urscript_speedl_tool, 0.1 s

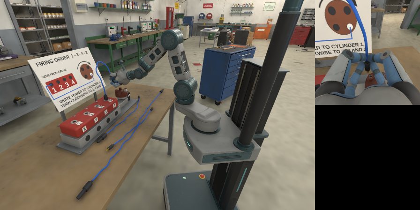R -318 404 1087, -82 35 45, 55 66 50, 16, tips 0 -15 156, 12 0 154, 0 20 158, -22 0 158. Base. Camera 617, 0 49 87, 100 0 0

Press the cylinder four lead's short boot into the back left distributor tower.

speedl(in_tool([-0.004, 0.062, -0.045, 0.23, 0.57, 0.12]), a=5)
rq_move(253)
set_thumb([0.000, 0.000, 0.000])
set_index([0.000, 0.000, 0.000])
set_middle([0.000, 0.000, 0.000])
set_ring([0.000, 0.000, 0.000])
set_base([0.000, 0.000, 0.00])
